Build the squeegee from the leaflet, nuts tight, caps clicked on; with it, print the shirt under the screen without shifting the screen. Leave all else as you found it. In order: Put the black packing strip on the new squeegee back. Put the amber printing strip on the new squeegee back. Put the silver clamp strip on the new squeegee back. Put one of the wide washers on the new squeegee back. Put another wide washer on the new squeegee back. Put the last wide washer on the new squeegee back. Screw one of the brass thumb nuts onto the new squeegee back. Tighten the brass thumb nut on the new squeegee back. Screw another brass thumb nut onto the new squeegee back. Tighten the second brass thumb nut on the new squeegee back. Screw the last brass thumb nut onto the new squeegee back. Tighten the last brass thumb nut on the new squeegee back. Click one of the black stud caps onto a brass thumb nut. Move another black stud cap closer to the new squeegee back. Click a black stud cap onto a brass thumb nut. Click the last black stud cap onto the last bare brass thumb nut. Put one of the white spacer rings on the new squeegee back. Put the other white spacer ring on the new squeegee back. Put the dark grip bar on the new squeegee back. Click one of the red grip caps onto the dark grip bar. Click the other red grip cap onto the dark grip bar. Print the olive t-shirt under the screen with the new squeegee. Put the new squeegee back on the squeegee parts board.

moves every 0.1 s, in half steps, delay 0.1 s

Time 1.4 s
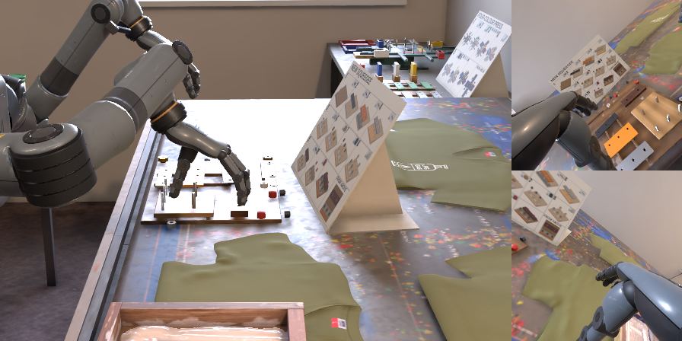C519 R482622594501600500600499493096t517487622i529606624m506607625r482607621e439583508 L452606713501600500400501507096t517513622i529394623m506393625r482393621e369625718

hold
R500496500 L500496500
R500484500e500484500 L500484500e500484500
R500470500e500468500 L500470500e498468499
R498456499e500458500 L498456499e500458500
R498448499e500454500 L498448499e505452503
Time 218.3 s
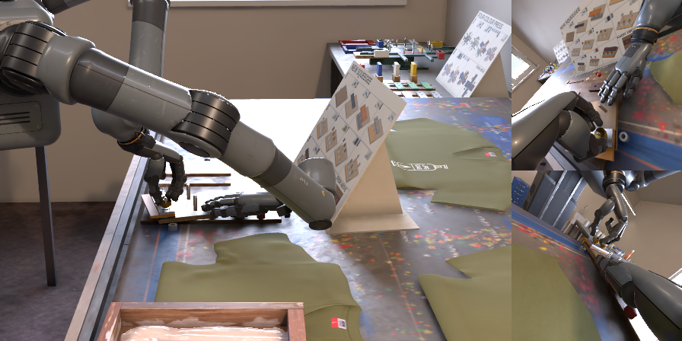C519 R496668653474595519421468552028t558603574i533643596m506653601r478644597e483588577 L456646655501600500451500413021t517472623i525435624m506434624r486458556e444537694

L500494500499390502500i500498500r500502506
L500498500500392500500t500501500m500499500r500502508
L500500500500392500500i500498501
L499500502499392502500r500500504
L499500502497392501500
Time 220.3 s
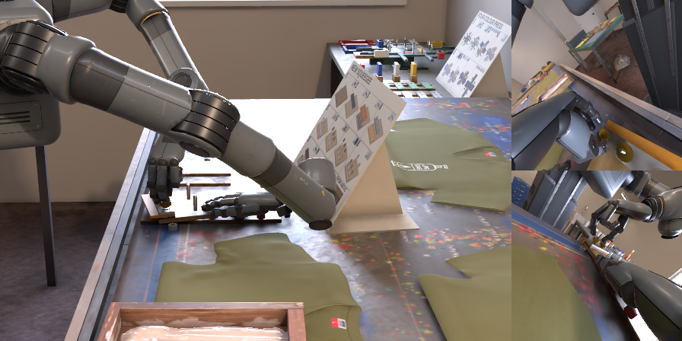C519 R496668653474595519421468552028t558603574i533643596m506653601r478644597e483588577 L456645656500600500524500597025t517474623i525432625m506433624r487460567e427553742

hold
L501512503t500497501i499506500m500504501
L500522504
L500518504t500496500i499506499m500505500
L501506503500502500500t500499500
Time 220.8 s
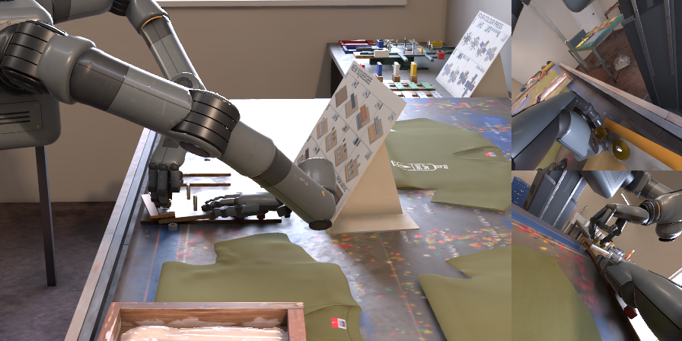C519 R496668653474595519421468552028t558603574i533643596m506653601r478644597e483588577 L456649656500600500525500597019t517472624i525437625m506436625r487460567e427555742

Rm499499502 L500500500500510500500t500491497i500506498m500505498r500500499
Rm499499502 L500500500500522500500t501482494i499510497m500509496r500500497
Rm499498502 L502502501500538500500t502472489i499515495m500513494
Rm499498503 L502502501500556500500m500513494r500500497
Rm499498502 L503502499501576498500i499515495r500500497
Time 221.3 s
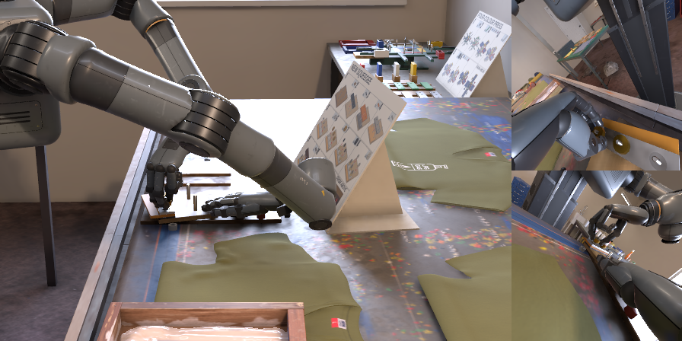C519 R496668653474595519421468552028t558603574i533643596m506653602r478644597e483588577 L456649657500600500550500587015t517469623i525438624m506437624r487460564e431558738

Rm499499501 L503504499501592498500r500500497
Rm499498502 L503502499500606500500t503474490r500500497
Rm499499501 L503502499502616501500
Rm499499501 L501502498503620499500r500499497
Rm499499501 L501502498501622498500
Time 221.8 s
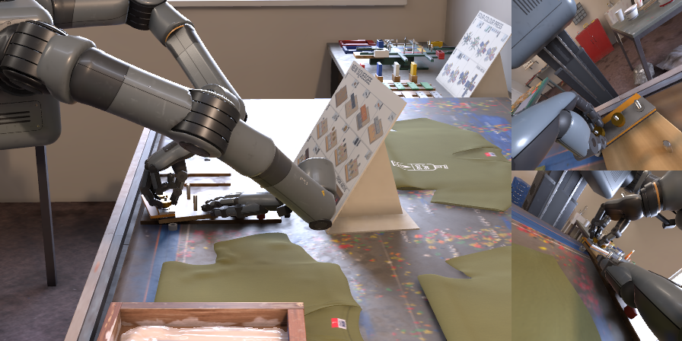C519 R496668653474595519421468552028t558603574i533643596m506653601r478644597e483588577 L456649657501600500600499507014t517469623i525439624m506437624r487460559e443560718

Rm499498502 L501502498501620498500
Rm499498502 L501502498503620499500r500499498e520466418
Rm499498502 L499500497503620499500
Rm499498502 L499500497503622499500
Rm499498502 L500500500501622498500
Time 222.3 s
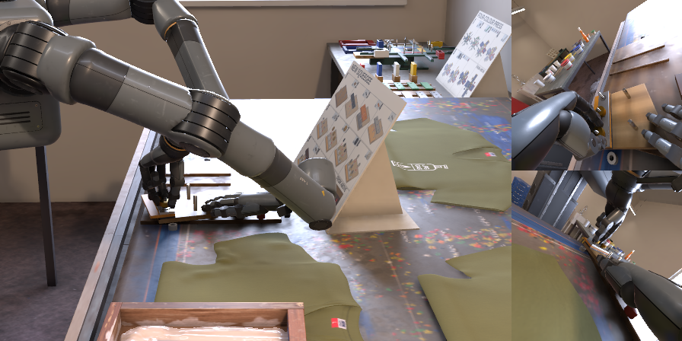C519 R496668653474595519421468552028t558603574i533643596m506653601r478644597e483588577 L457649656501600500551499414014t517469623i525439625m506437624r487458557e447552699

Rm499498502 L500500500501622498500
Rm499498502 L500500500501620498500
Rm499498503 L500500500501618498500
Rm499498503 L499500502502620501500
Rm499498503 L501500503502616501500t502480493i499510496m500510496r500499500
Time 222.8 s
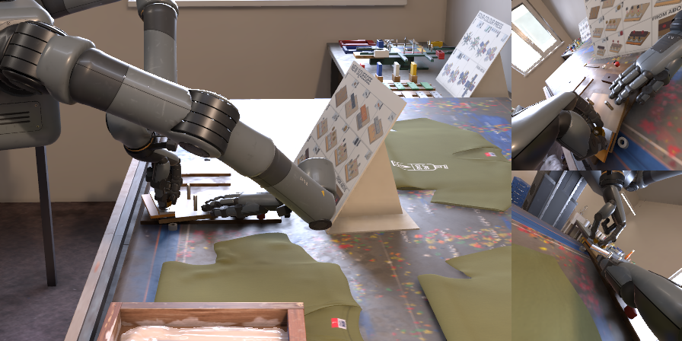C519 R496668653474595519421468552028t558603574i533643596m506653602r478644597e483588577 L456649656501600499445500417014t517469623i525439624m506438624r487458556e444538694

Rm499498502 L501498503500592500500t501493498i500503499m500503499
Rm499499502 L501496503500562500500t500501500i500499500m500499500r500501500
Rm499499501 L500494500500514500500t500501500i500499500m500498500r500501500
Rm499499501 L500494500500470500500t500501500i500498500m500498500e502504492
Rm499498502 L500492500500430500500t500501500i500498500m500497500
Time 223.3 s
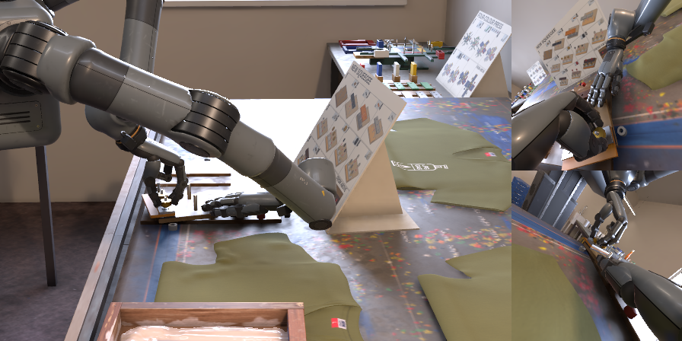C519 R496668653474595519421468552028t558603574i533643596m506653601r478644597e483589577 L456648656501600499418500443019t517472623i525437625m506435624r487458556e442532694

Rm499499501 L500490500500402500500t500502500i500497500m500497500
Rm499498502 L500490500499392502500i500497500m500498500r500500501
Rm499498502 L500492500499390502500i500497500r500501505
Rm499498502 L498496499499390502500r500500506
Rm499498502 L498498499500392500500r500501505
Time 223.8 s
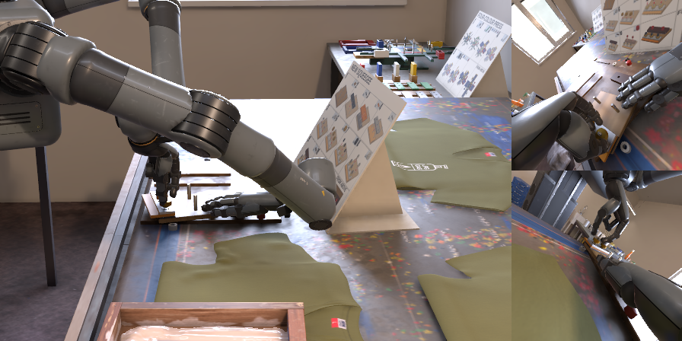C519 R496668653474595519421468552028t558603574i533643596m506653601r478644597e483589577 L456646656501600499501499400024t517474623i525433625m506433624r487459561e446543696

Rm499498502 L500500500500392500500r500501505
Rm499498502 L499502502499392502500r500501504
Rm499499502 L499502502499392502500r500500503
Rm499498502 L501500503499394502500e493526549
Rm499498502 L500500500500392500500r500500501
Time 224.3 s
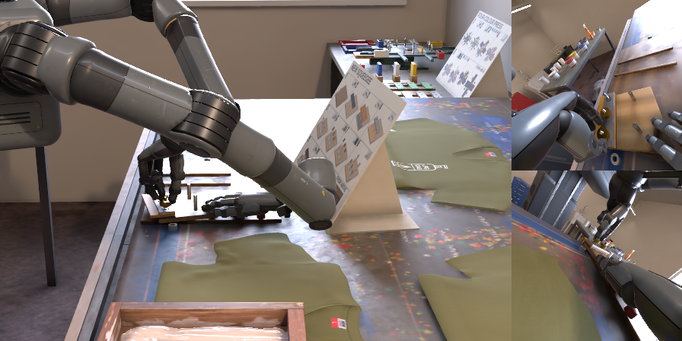C519 R496668653474595519421468552028t558603574i533643596m506653601r478644597e483588577 L456646656500600500585500447025t517474623i525433625m506433624r487460566e446553706

Rm499498502 L499500502500392500500
Rm499499502 L499502502498392499500
Rm499499502 L501502503498394499500
Rm499498502 L499500502500392500500
Rm499497503 L499500502500390500500
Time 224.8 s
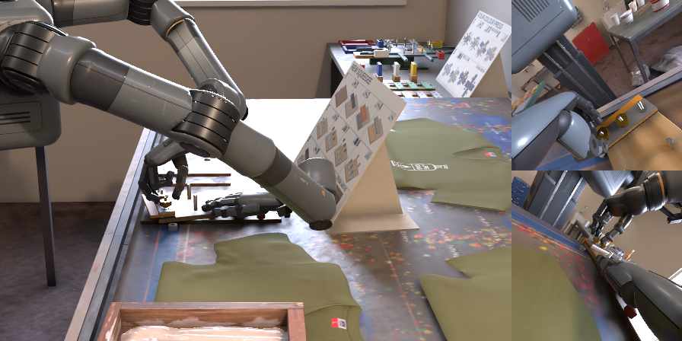C519 R496668653474595519421468552028t558603574i533643596m506653601r478644597e483588577 L456646656500600501590499544025t517474623i525433625m506433624r487460567e439557726

Rm499498502 L497500501498392499500
Rm499498502 L496502503498396499500
Rm499498501 L497500501498416499500e455478548
Rm499499501 L500498500498442499500
Rm499499501 L501498498499472497500
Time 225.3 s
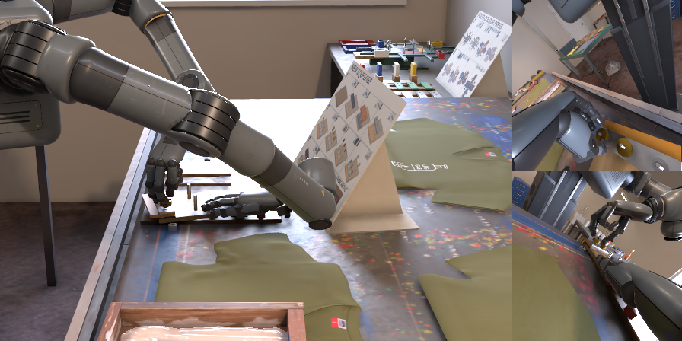C519 R496668653474595518421468552028t558603574i533643596m506652601r478644597e483588577 L456646657499600500529500596025t517474623i525433625m506433624r487460567e427553741

Rm499498503
Rm499498502 L500500500
Rm499498502 L499500502500500500500
Rm499498502
Rm499498503
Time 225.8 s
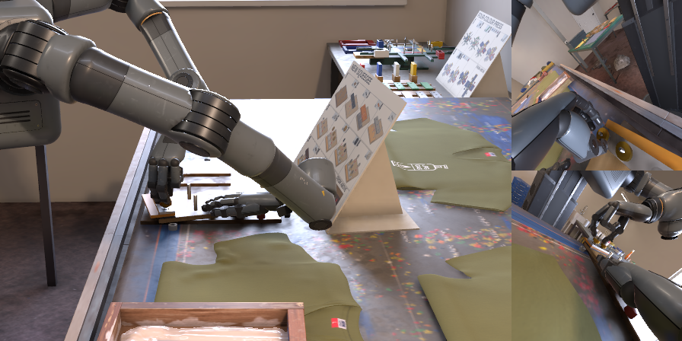C519 R496668653474595519421468552028t558603574i533643596m506653601r478644597e483588577 L456646656500600500525500597025t517474623i525433625m506433624r487460567e427553742

Rm499498503 L500502500t500497500i500503500m500503500
Rm499498502 L499512502t500495500i500505500m500505500
Rm499498502 L496520503
Rm499498502 L496514503t499496500i500505500m500505500
Rm499498502 L499506502500502500500t500496499i500502499m500502499
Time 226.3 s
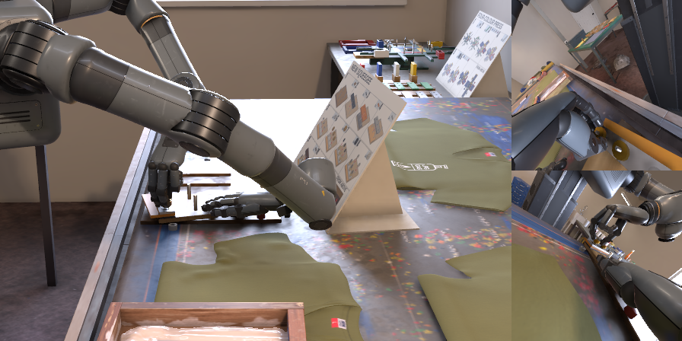C519 R496668653474595519421468552028t558603574i533643596m506653601r478644597e483588577 L456648657500600500525500597018t517471624i525437625m506436625r487460567e427555742

Rm499498502 L502502501500510500500t501485496i500506498m500507497r500500498
Rm499499502 L502502501500522500500t503475491i499511496m500512494r500500497
Rm499499502 L502502501500538500500t503473490i499513496m500514494
Rm499498502 L500504500500554500500i499514496m500515494r500500497
Rm499499501 L500504500500576500500t502474490r500500497
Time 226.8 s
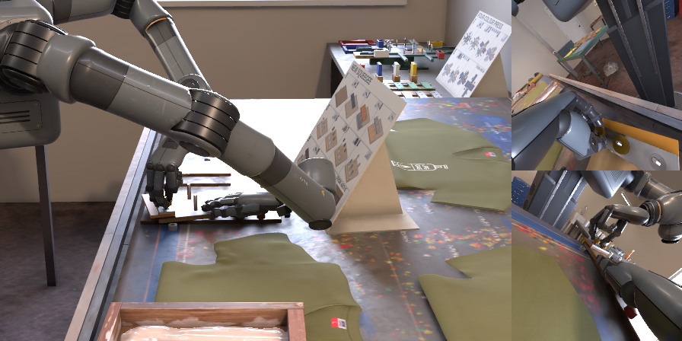C519 R496668653474595519421468552028t558603574i533643596m506653602r478644597e483588577 L456649657500600500550500587014t518469623i525438624m506437624r487460563e430557738

Rm499499500 L502504501500592500500i499513495
Rm499498502 L503506499500606500500t502473489m500514494r500500497
Rm499498502 L503504499501616498500
Rm499498503 L501504498503620499500
Rm499498502 L501504498503620499500i499512496r500499498
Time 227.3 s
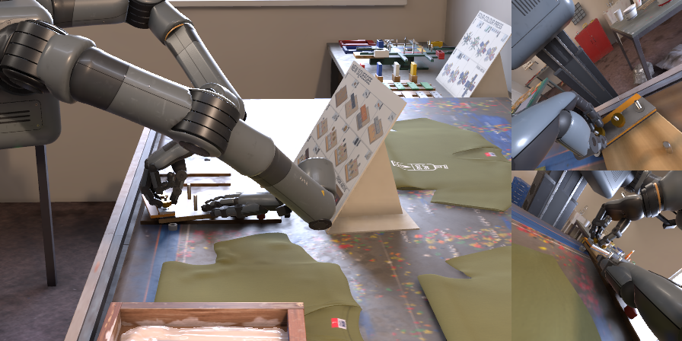C519 R496668653474595518421468552028t558603574i533643596m506653601r478644597e483588577 L456649657501600499600499507014t518469623i525439624m506438624r487460559e443559719

Rm499498503 L501502498503620499500e530476409
Rm499498502 L499502497501620498500
Rm499498503 L498502499501620498500r500499499
Rm499498502 L498502499502622501500
Rm499498502 L498502499503622499500
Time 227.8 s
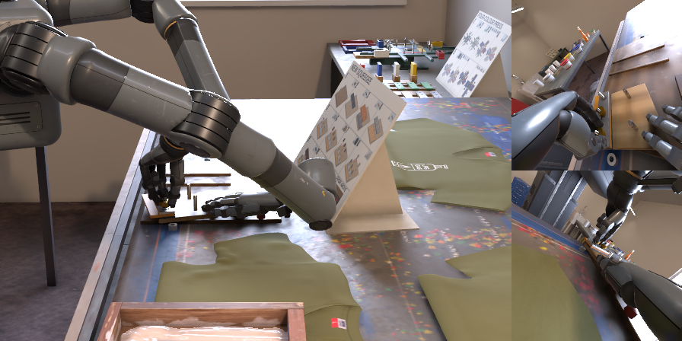C519 R496668653474595519421468552028t558603574i533643596m506653601r478644597e483589577 L457649657501600499551499414014t518469623i525439624m506438624r487458557e447551700

Rm499497502 L497502501501620498500r500499499
Rm499498502 L497502501501620498500
Rm499498502 L499502502500620500500e487440479
Rm499498503 L499502502500620500500
Rm499498502 L498500504501618498500t501479493i499509497m500511496
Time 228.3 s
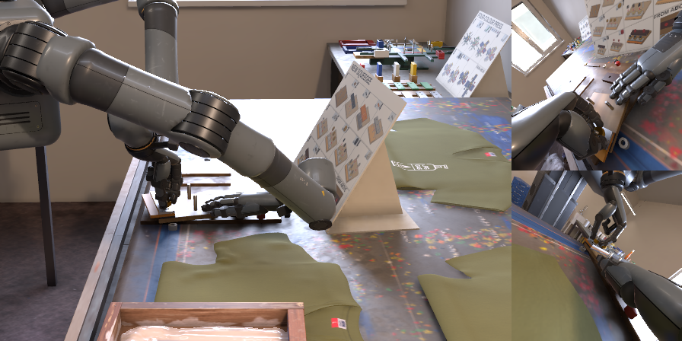C519 R496668653474595519421468552028t558603574i533643596m506653602r478644597e483588577 L456649656500600499445499416014t518469623i525439624m506438624r486457557e444537693

Rm499498502 L498500504501596498500t500493498i500503499m500504499
Rm499499502 L500498504500564500500t500501500i500499500m500499500
Rm499499502 L501496503500516500500i500498500m500499500
Rm499499502 L499494502500472500500t500501500i500498500m500498500
Rm499499501 L500492500500432500500t500501500i500497500m500497500
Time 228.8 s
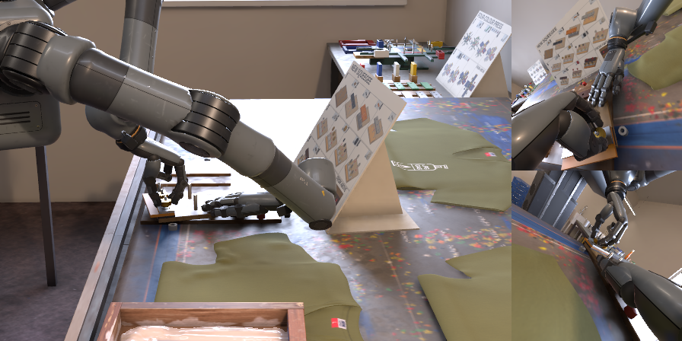C519 R496668653474595519421468552028t558603574i533643596m506653602r478644597e483589577 L456648657501600499418500442019t518472624i525437624m506436625r486457557e442531694

Rm499498502 L500490500499404502500t500502499i500497500m500496499
Rm499498502 L498490499499392502500m500498500
Rm499499500 L497492501501392503500t500502500i500498500m500499500r500502504
Rm499500500 L500496500501392503500r500502506
Rm499500499 L500500500500392500500r500502508
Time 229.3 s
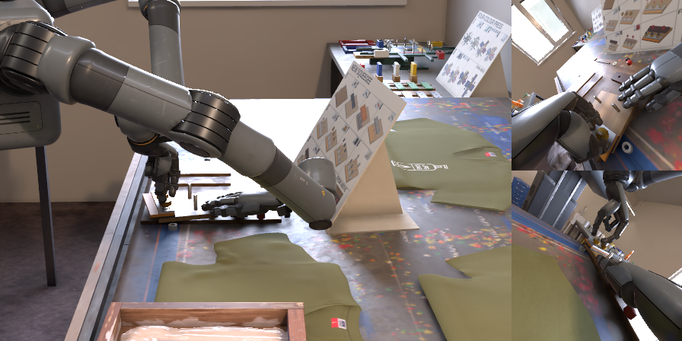C519 R496668653474595519421468552028t558603574i533643596m506652603r478644597e483588577 L456646657500600499500499400025t517474623i525433624m506433625r487459560e446543696

Rm499500499 L500502500500392500500t499500500
Rm499500498 L499500502500392500500r500500504e502538533
Rm499500498 L499500502499392502500
Rm499500498 L501502503499392502500
Rm499501497 L501502503500390500500r500500501
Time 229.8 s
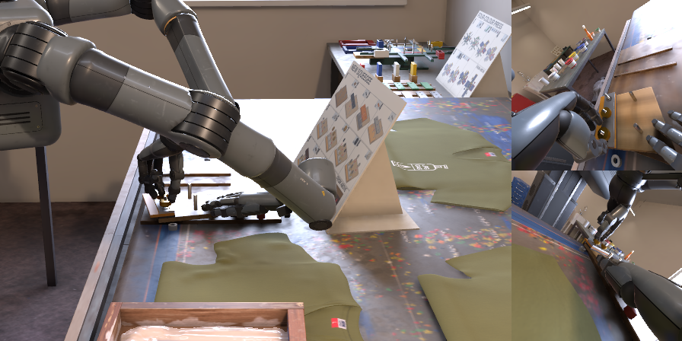C519 R496668653474595519421468552028t558603574i533643596m506652603r478644597e483589577 L456646657500600500585500447025t517474623i525433624m506433625r487459566e446553706

Rm499501496 L501502503500392500500
Rm499502495 L499500502498394499500i500499500e473512579
Rm499502494 L499500502498394499500
Rm499501497 L499502502500390500500
Rm500500501 L497502501500390500500
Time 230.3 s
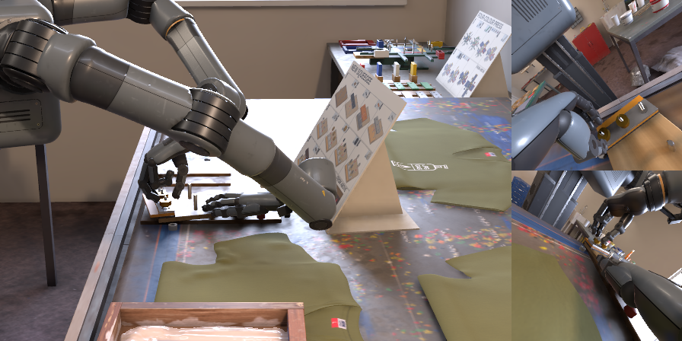C519 R496668653474595518421469552029t558603574i533643596m506655597r478644597e483588577 L456646657500600500590500544025t517474623i525432624m506433625r487460567e439557726

Rm500501501 L499500502499392497500e443486578
Rm500500502 L499500502499396497500
Rm500498504 L497498501498416499500
L498498499498444499500
L498500499499472497500
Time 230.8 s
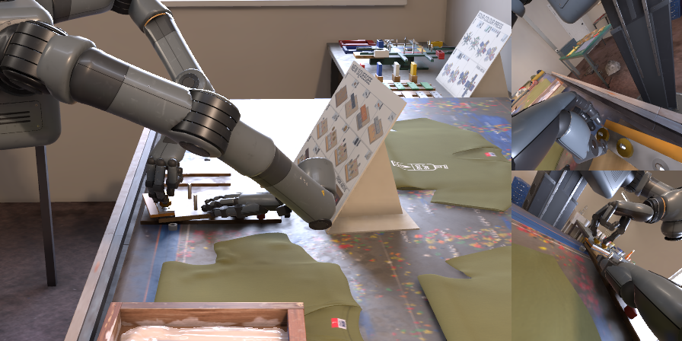C519 R496668653475595518421469552029t558603574i533643596m506654600r478644597e483588577 L456646657499600500529500596025t517474623i525432624m506433625r487460567e427553741

Rm500499500
Rm500500499
Rm500499500
Rm500499502 L500502500500500500500t500498500i500502500m500503500
Rm500499502 L499510502t500495500i500504500m500505500
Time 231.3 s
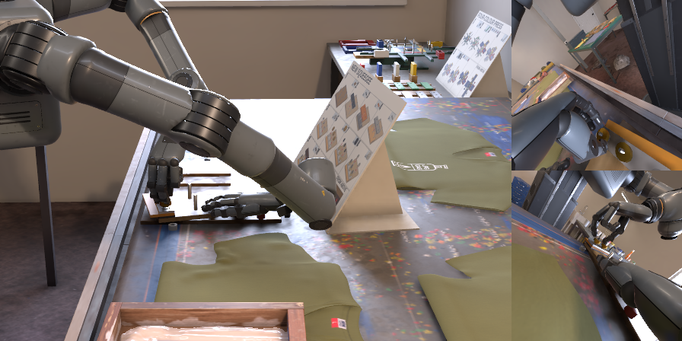C519 R496668653474595518421469552029t558603574i533643596m506654600r478644597e483588577 L456646657500600500525500597025t517474623i525432624m506433625r487460567e426553742

L498520504m500505500
L499516502t500496500i500504500m500505500
L500506500500502500500t500501500i500504500m500501500
L500502500500510500500i500504500
L502502501500522500500t501493498i500501499m500504498
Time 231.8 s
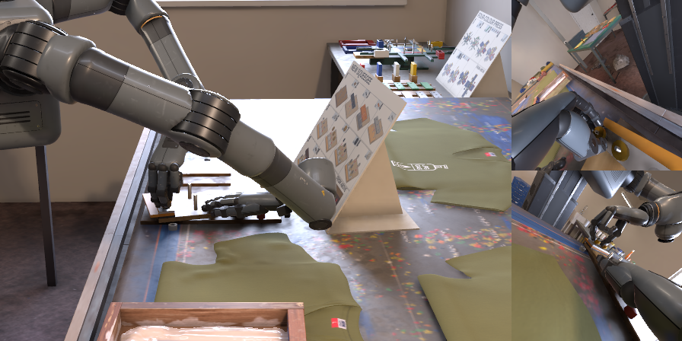C519 R496668653474595518421468552029t558603574i533643596m506653601r478644597e483588577 L456649657500600500528500596019t517473624i525437625m506437625r487460567e427555742

L502502501500538500500t502482495i500506498m500509497r500500497
Rm500498502 L502502501500554500500t502478493i499508497m500510496
L500502500500576500500t501480494i499509497r500500497
L500504500501592498500t501478493i499511497m500511495r500500497
L500504500503606499500t502476491i499512496m500513494r500500497
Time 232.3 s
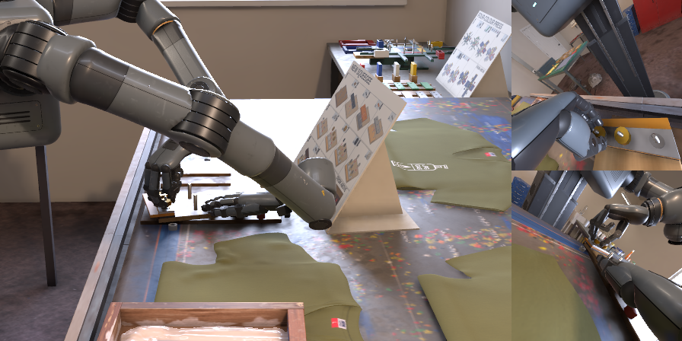C519 R496668653474595518421468552028t558603574i533643596m506653601r478644597e483588577 L456649658501600499576500565016t517470623i525437624m506438624r487460563e435559732

L501502498503614499500t502473490i499513496r500500497
L503502499503620499500i499512496m500513494r500500497e548492405
L501502498503620499500
L501500498503620499500r500499497
L501500498503620499500e519468419
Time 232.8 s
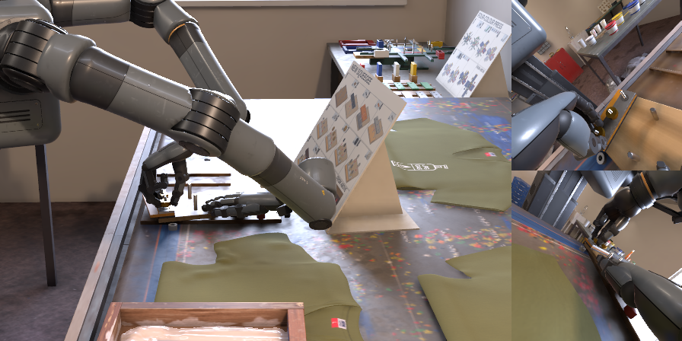C519 R496668653474595518421468552028t558603574i533643596m506653601r478644597e483588577 L456649658501600500593499463015t517470623i525438624m506438624r487459559e446556710

L501500498501620498500
L501500498501620498500r500499499
L500500500501620498500
L500500500501620498500
L500500500501618498500
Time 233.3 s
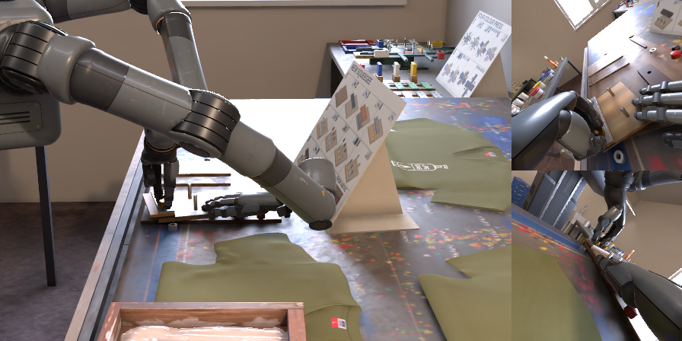C519 R496668653474595519421468552028t558603574i533643596m506653601r478644597e483588577 L456649657501600499508499400015t517470623i525438624m506438624r487458557e446545696

L500500500501618498500e486442476
L502500501501620498500t501480493i499508497m500510496r500499499
Rm500498502 L502500501501614498500t501485495i500506498m500508497
L499498502501592498500t500495499i500502500m500503499r500501500
L499496502500560500500t501500500i500499500m500499500r500501501
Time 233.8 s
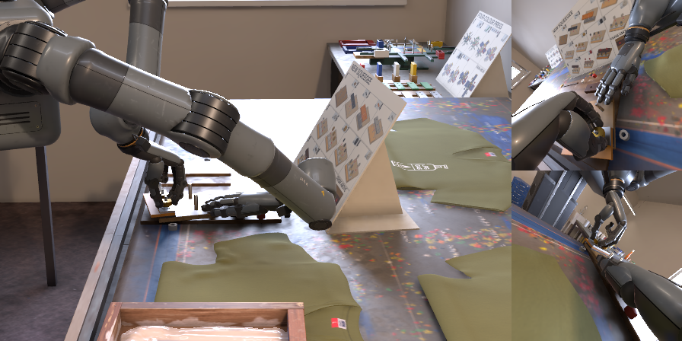C519 R496668653474595519421468552028t558603574i533643596m506653601r478644597e483589577 L456649657501600499418500442016t516471623i525438624m506438625r486457556e442531693

L500494500500514500500t500501500i500499500
Rm500498502 L500492500500470500500t500501500i500498500m500498500
Rm500498503 L500492500500430500500t500501500i500498500m500498500
L500492500499404502500t500502500i500497500m500497500
L500490500499392502500i500498500r500501502
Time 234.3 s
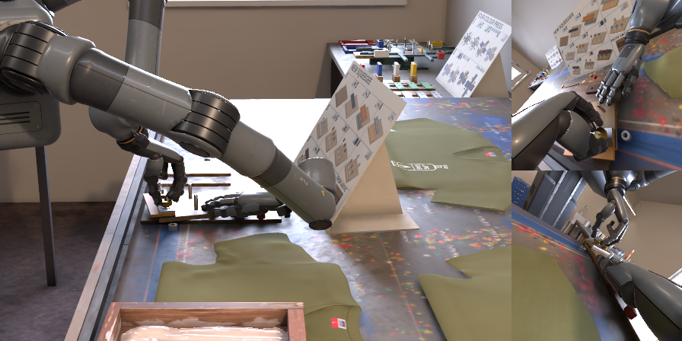C519 R496668653474595519421468552028t558603574i533643596m506653602r478644597e483588577 L456647657502600499442500418022t517473624i525435624m506435625r487458557e443534694

Rm500498502 L500492500499390502500t500501500m500498500r500501505
Rm500499501 L498496499499390502500i500499500r500501505
L498498499499390502500r500501506e510544515
Rm500499502 L500500500499392502500i500499500r500501505
L502502501499392502500
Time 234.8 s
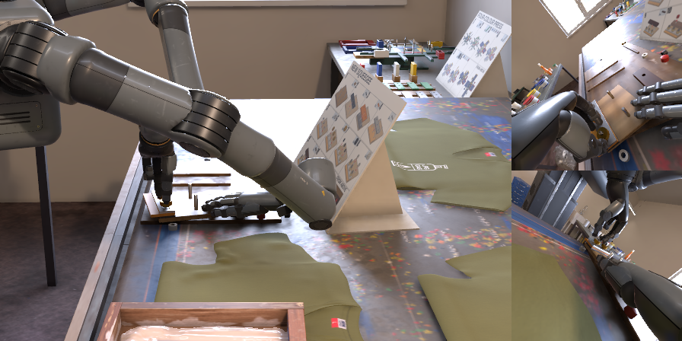C519 R496668653474595519421468552028t558603574i533643596m506653601r478644597e483588577 L456646657502600499539499408025t517474624i525433624m506433625r487460565e446546698

Rm500499501 L499502502499392502500r500500502
Rm500498502 L499500502499392502500
L499500502499392502500
Rm500499500 L501500503499392502500e481518567
L501502503500392500500
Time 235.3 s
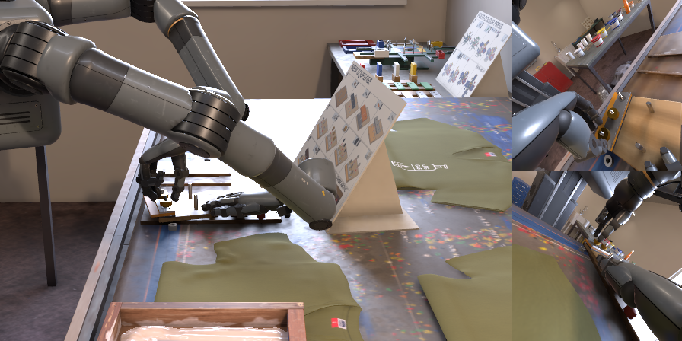C519 R496668653474595519421468552028t558603574i533643596m506652603r478644597e483589577 L456646657500600500599500485025t517474624i525433624m506433625r487460566e444554713

Rm500500499 L499500502500392500500
Rm500500499 L499500502498394499500
Rm500500498 L499500502498392499500
Rm500500498 L499502502498390499500
Rm500500497 L497500501500394500500
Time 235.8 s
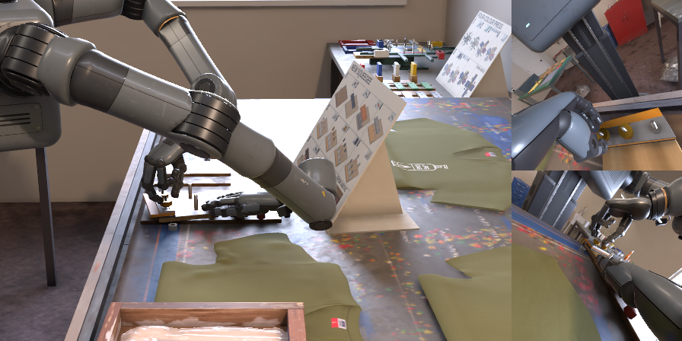C519 R496668653474595519421468552028t558603574i533643596m506652603r478644597e483589576 L456646657500600500565500576025t517474624i525433624m506433625r487460566e433555735

L497498501498418499500
Rm500500497 L497498501498444499500
Rm500499499 L500500500498472499500
Rm500498501
Rm500499502
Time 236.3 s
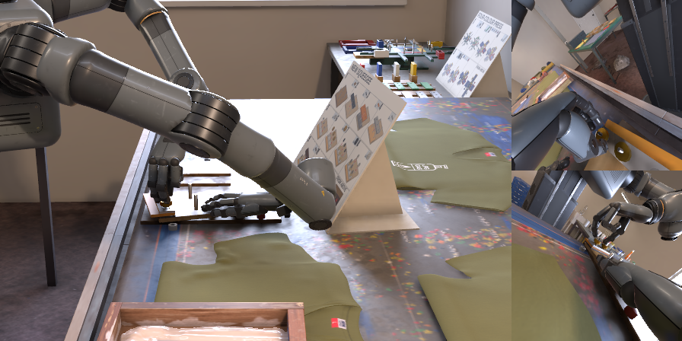C519 R496668653474595518421468552028t558603574i533643596m506652600r478644597e483589576 L456646658500600500524501597025t517474624i525433624m506433625r487460566e426553742

Rm500500502 L498500499
hold
hold
Rm500499502 L499510502t500495500i500504500m500505500
Rm500499502 L499520502
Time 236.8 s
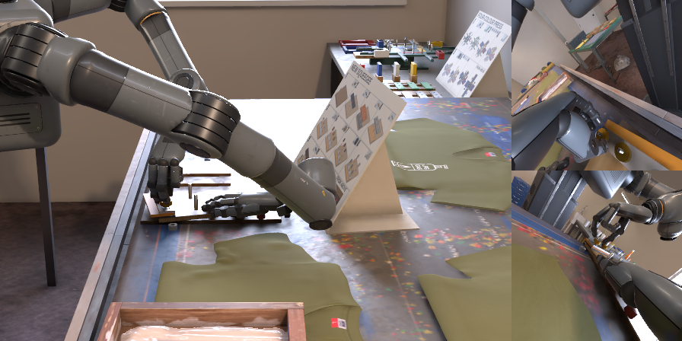C519 R496668653474595518421468552028t558603574i533643596m506653601r478644597e483589576 L456647657500600499525501597023t517473624i525433625m506434625r487460566e426553742

L499516502t500495500i500505500m500506500
Rm500499502 L500506500501502498500t500501500i500505500m500501500
L500502500501510498500t500498499i500501500m500502499
L500502500500520500500t501487496i500504498m500506497r500500499
Rm500500501 L502502501502538501500t502476492i499509496m500511495r500500497
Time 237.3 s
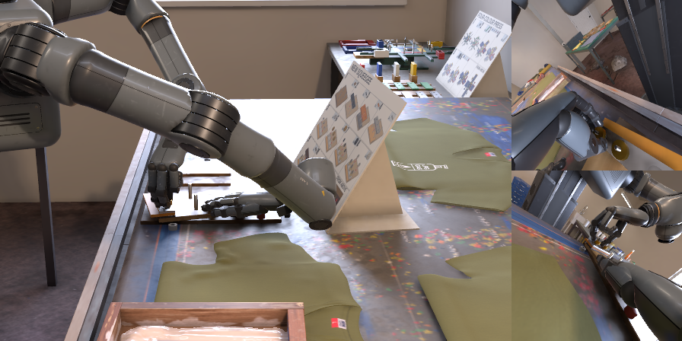C519 R496668653474595519421468552028t558603574i533643596m506653601r478644597e483589576 L456649658500600500532500595018t517471623i525437625m506437625r487460566e427555741

L502502501502556501500t503470489i499513495m500513494
Rm500498502 L500504500500576500500t502472490m500514494r500500497e542508453
Rm500499501 L501504498500592500500r500500497
Rm500496504 L501504498502606501500
Rm500501499 L501502498502614501500r500500497
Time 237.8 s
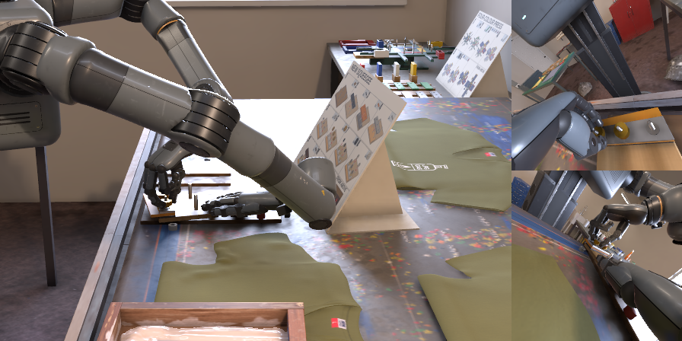C519 R496668653474595519421468552028t558603574i533643596m506652603r478644597e483589577 L456649658500600500587500548015t517469623i525438624m506438624r487460562e438557727

L501502498502620501500
Rm500501498 L501502498503620499500r500499497
Rm500500499 L499502497503620499500e528478413
Rm500497502 L499502497503620499500
Rm500496503 L499502497503620499500r500499498
